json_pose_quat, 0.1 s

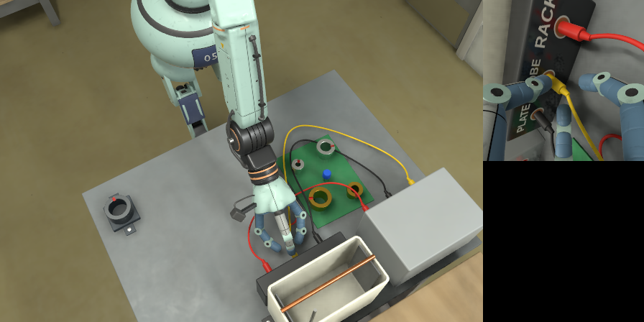R 631 -136 51, 74 -8 -67, -64 21 -74, 35, tips 0 -23 147, 23 14 147, -22 14 147. Base. Camera 901 -347 1028, -44 20 -87, 49 87 -5
{"arm": {"position": [0.631, -0.136, 0.051], "rotation": [0.292, -0.559, 0.722, -0.284], "gripper": 0.035, "thumb": [0.000, -0.023, 0.147], "index": [0.023, 0.014, 0.147], "middle": [-0.022, 0.014, 0.147]}, "base": [0.000, 0.000, 0.000]}

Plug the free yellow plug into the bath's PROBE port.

{"arm": {"position": [0.626, -0.136, 0.064], "gripper": 0.031, "index": [0.020, 0.012, 0.147], "middle": [-0.021, 0.012, 0.147]}}
